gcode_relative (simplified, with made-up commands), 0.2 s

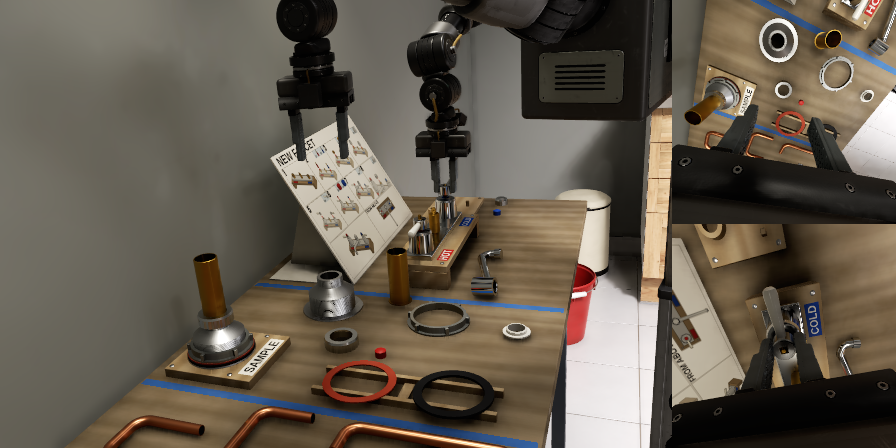R 417 -111 129, 1 -1 -100, -97 -23 0, 25. L 401 330 319, 0 0 -100, -92 -39 0, 59. Base. Camera -237 1139 553, 58 -75 -33, -81 -58 -10

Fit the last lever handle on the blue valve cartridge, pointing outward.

T1 G91 G1 X0.0 Y0.0 Z-7.8 A0.0 B0.0 C0.0 S0.4
